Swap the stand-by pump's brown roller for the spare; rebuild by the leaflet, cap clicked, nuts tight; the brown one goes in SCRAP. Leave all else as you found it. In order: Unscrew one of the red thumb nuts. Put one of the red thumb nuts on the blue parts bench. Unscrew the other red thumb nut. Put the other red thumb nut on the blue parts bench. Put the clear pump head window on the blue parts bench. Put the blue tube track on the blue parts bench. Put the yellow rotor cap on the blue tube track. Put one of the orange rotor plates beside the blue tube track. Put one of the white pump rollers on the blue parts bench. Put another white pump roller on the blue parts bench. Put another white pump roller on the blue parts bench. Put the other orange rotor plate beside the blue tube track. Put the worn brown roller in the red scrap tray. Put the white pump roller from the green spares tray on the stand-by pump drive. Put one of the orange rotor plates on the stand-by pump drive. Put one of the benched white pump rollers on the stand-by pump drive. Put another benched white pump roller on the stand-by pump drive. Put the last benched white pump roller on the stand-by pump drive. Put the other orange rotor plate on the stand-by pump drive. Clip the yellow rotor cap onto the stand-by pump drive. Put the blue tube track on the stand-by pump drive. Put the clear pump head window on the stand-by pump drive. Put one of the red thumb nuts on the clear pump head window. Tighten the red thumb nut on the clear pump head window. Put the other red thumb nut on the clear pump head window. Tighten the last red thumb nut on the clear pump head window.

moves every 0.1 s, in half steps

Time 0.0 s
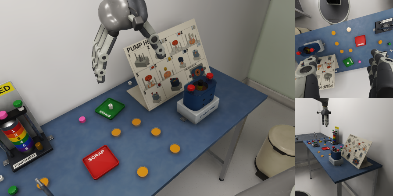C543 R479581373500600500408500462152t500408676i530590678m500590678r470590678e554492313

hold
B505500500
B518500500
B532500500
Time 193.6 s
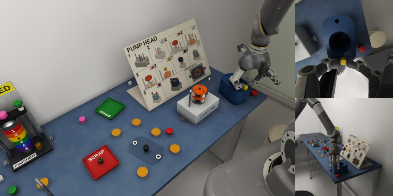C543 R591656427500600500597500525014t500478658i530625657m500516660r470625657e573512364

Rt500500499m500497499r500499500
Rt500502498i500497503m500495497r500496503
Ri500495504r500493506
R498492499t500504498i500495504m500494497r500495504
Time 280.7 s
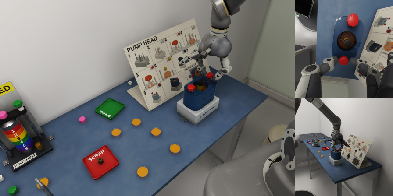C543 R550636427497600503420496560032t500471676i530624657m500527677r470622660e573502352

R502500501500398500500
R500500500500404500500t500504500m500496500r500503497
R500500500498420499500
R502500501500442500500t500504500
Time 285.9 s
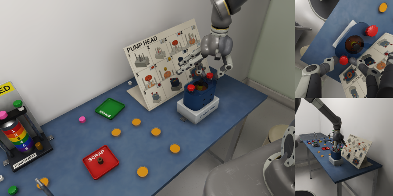C543 R551636427497600501401497515030t500472676i530625657m500526678r470624657e577504353

R500500500500434500500m500496500
R498500499500484500500m500496499
R498500499500540500500t500512496i500496503m500481493r500497502
R500500500500576500500t500521491i500493506m500467485r500493506
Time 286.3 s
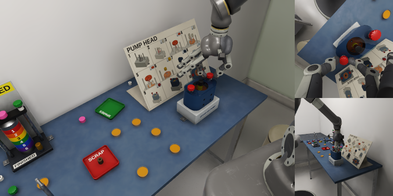C543 R550636427497600501402497517022t500476675i530622659m500521677r470622659e578504354

R500500500500594500500t500523490i500493506m500466484r500493506
R500500500500600500500t500522491i500492506m500469486r500492506e475492494
R500498500500602500500t500519493i500492506m500471488r500492506
R500498500500602500500t500517493i500492506m500474489r500492506
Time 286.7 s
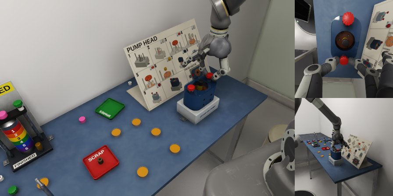C543 R550636427498600503442497581021t500477675i530613666m500521677r470613666e572503352

R500498500500600500500t500516494i500492505m500475490r500492505
R500498500500600500500t500515494i500492505m500477491r500492505
R500500500500602500500t500515495i500493504m500478492r500493504
R500500500500602500500t500514495i500493504m500479492r500493504
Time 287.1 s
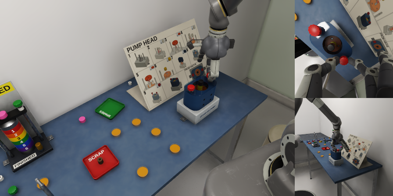C543 R550636427500600503516497599021t500477675i530604672m500521677r470604672e564502351

R500498500500602500500i500494503
R500500500500604500500t500513495i500495502m500480492r500496502
R500500500500604500500i500496502m500481493r500497501
R500500500500606500500i500496502
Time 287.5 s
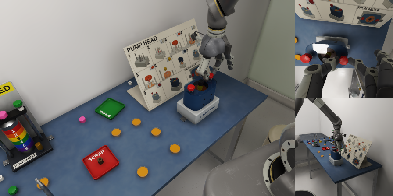C543 R550636427502600502582497557021t500476675i530598675m500521677r470598675e557502351

R500500500500608500500r500497501
R500500500500608500500r500497501e473506502
R500500500498610499500
R500500500498612499500
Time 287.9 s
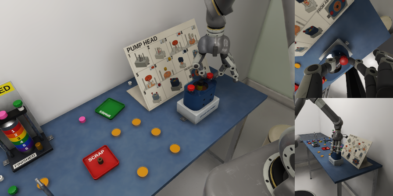C543 R550636427503600499599497487021t500476675i530595676m500521677r470595676e550503351

R500500500500608500500t500509497m500488496
R500500500500590500500t500502499m500497499
R500500500500556500500t500499500m500501500r500501500
R500500500501498498500t500498500m500502500
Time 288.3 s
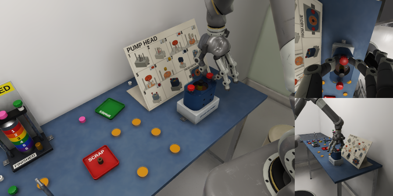C543 R550636427502600497571497429025t500475675i530595676m500523678r470596676e544505352

R501500498500446500500t500497500m500502500
R501500498500410500500
R502500501500390500500t500498500m500501500
R500498500500386500500i500502499r500501499e540490497
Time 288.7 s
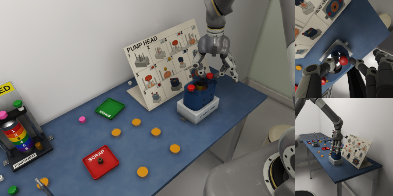C543 R551636427504600500600496493029t500472675i530595676m500525678r470596676e549504351

R498498499500390500500i500515491m500502500r500515492
R501500498500392500500t500499500i500518489r500519489
R501500498500394500500i500519488r500521486
R500500500499394502500i500516489r500513490
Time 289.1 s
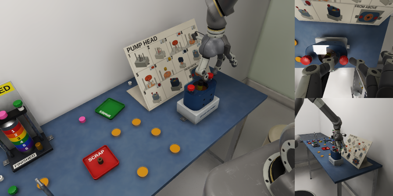C543 R550636427503600503572496569031t500472676i530615665m500526678r470616664e556502351

R500500500499394502500r500510492
R500500500500396500500i500506495
R500500500500398500500i500503497
R501500498500400500500r500501499
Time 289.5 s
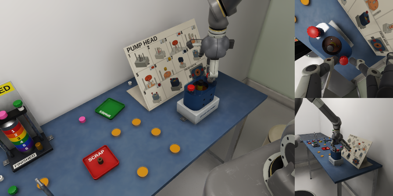C543 R550636427501600504510496599032t500471676i530623658m500526678r470624658e563502351

R503500500500400500500
R502500501500400500500
R500500500500400500500e541508508
R500500500499400502500
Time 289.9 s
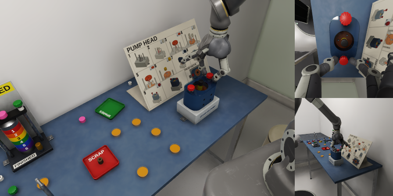C543 R550636427498600503430496572032t500471676i530624657m500526678r470624657e571502352

R502500501499400502500
R502500501500398500500
R500500500500408500500t500504500m500496500
R500500500500422500500
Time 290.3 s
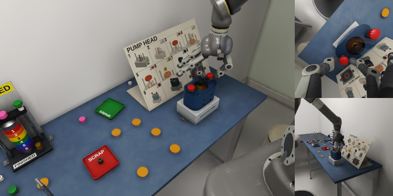C543 R551636427496600500400496506028t500473675i530624657m500525678r470624657e579505354

R500500500500448500500t500504500
R500500500500478500500t500503499i500499501m500495498r500499501
Rt500514495i500495505m500478491r500495504
Rt500524490i500493506m500463482r500493506
